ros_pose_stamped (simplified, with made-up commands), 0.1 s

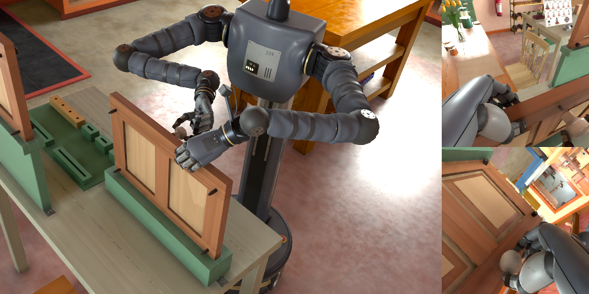R 535 -35 367, 97 -24 -1, 23 94 -25, 21, tips 15 22 124, 15 71 125, 6 45 63, -10 43 56, -22 42 51. L 618 33 381, -21 -54 -81, -93 36 0, 19, tips 15 -29 124, 21 -64 125, 4 -63 125, -13 -62 120, -28 -61 110. Base. Camera 1399 510 1194, -69 -33 -65, -51 86 10
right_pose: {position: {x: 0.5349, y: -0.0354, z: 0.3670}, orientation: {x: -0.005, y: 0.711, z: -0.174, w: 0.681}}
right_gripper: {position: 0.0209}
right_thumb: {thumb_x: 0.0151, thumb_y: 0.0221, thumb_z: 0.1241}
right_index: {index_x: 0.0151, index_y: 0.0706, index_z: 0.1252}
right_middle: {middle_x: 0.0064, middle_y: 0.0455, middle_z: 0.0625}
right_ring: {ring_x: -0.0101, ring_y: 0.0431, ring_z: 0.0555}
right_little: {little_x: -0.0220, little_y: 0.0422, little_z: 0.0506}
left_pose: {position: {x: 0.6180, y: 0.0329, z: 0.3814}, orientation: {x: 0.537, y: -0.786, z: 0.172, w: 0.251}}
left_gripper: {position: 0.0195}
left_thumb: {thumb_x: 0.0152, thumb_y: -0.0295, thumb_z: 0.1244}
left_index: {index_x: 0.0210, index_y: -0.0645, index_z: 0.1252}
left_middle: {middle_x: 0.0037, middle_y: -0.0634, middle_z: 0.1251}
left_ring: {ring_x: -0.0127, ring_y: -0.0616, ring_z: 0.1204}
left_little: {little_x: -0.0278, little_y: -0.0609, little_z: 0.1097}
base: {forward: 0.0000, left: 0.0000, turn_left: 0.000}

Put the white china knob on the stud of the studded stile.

right_pose: {position: {x: 0.5405, y: -0.0368, z: 0.3679}, orientation: {x: -0.005, y: 0.713, z: -0.174, w: 0.679}}
right_gripper: {position: 0.0058}
right_thumb: {thumb_x: 0.0160, thumb_y: 0.0357, thumb_z: 0.1213}
right_index: {index_x: 0.0169, index_y: 0.0572, index_z: 0.1224}
right_middle: {middle_x: 0.0064, middle_y: 0.0451, middle_z: 0.0629}
right_ring: {ring_x: -0.0104, ring_y: 0.0425, ring_z: 0.0557}
right_little: {little_x: -0.0214, little_y: 0.0417, little_z: 0.0509}
left_pose: {position: {x: 0.6179, y: 0.0329, z: 0.3816}, orientation: {x: 0.538, y: -0.786, z: 0.171, w: 0.251}}
left_gripper: {position: 0.0044}
left_thumb: {thumb_x: 0.0164, thumb_y: -0.0503, thumb_z: 0.1177}
left_index: {index_x: 0.0201, index_y: -0.0529, index_z: 0.1221}
left_middle: {middle_x: 0.0046, middle_y: -0.0584, middle_z: 0.1232}
left_ring: {ring_x: -0.0125, ring_y: -0.0592, ring_z: 0.1195}
left_little: {little_x: -0.0277, little_y: -0.0608, little_z: 0.1097}
